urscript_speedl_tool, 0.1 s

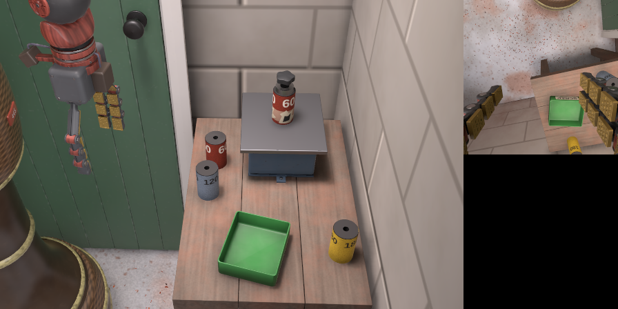R -237 600 654, 0 100 -1, 22 1 98, 105. Camera 976, -1 69 72, 100 1 0

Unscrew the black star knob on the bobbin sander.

speedl(in_tool([-0.078, 0.167, 0.011, 0.01, -0.03, 0.75]), a=5)
rq_move(129)
